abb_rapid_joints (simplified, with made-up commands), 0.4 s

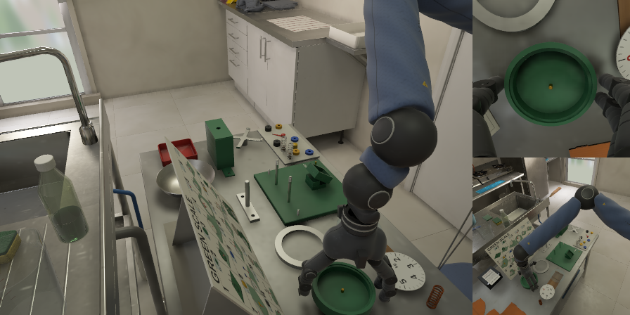R joints 115 5 -127 88 -56 25 12, 822 67 36, 0 0 -100, -94 33 0, 135, tips 0 -80 177, 15 78 178, -15 78 178. Torso joints 568. Base. Camera 1149 415 650, -25 -79 -55, -95 32 -3
MoveAbsJ [114.6,5.3,-127.2,87.7,-56.1,25.3,11.6], v10, fine, tool0;
g_MoveTo 135.4;
Set_thumb [0.0,-79.5,176.8];
Set_index [15.2,78.4,177.9];
Set_middle [-15.2,78.4,177.9];
Set_torso [567.7];
Set_base [0.0,0.0,0.0];

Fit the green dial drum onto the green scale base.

MoveAbsJ [114.6,5.3,-127.2,87.6,-56.1,25.4,11.6], v10, fine, tool0;
g_MoveTo 125.0;
Set_thumb [0.0,-75.0,176.8];
Set_index [15.2,73.3,177.9];
Set_middle [-15.2,73.4,177.9];
Set_base [-0.2,0.2,0.0];
